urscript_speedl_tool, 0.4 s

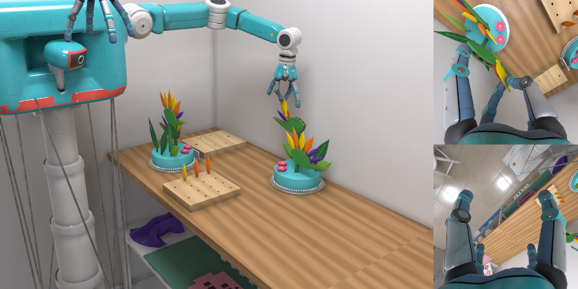R -260 135 1004, 0 100 0, 83 0 56, 126, tips 0 -73 123, 72 0 123, 0 72 123, -72 0 123. L 236 433 1526, -4 100 7, -82 1 -57, 0, tips 0 6 123, 75 0 122, 0 -5 123, -76 0 122. Base. Camera 738, 0 37 93, 100 1 0

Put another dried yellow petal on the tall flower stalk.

speedl(in_tool([0.000, 0.000, 0.000, 0.00, 0.00, 0.00]), a=5) # right
rq_move(0) # right
set_thumb([0.000, 0.000, 0.000]) # right
set_index([0.000, 0.000, 0.000]) # right
set_middle([0.000, 0.000, 0.000]) # right
set_ring([0.000, 0.000, 0.000]) # right
speedl(in_tool([0.004, -0.050, -0.013, 0.00, 0.07, 0.00]), a=5) # left
rq_move(255) # left
set_thumb([0.000, 0.000, 0.000]) # left
set_index([0.000, 0.000, 0.000]) # left
set_middle([0.000, 0.000, 0.000]) # left
set_ring([0.000, 0.000, 0.000]) # left
set_base([0.000, 0.000, 0.000])
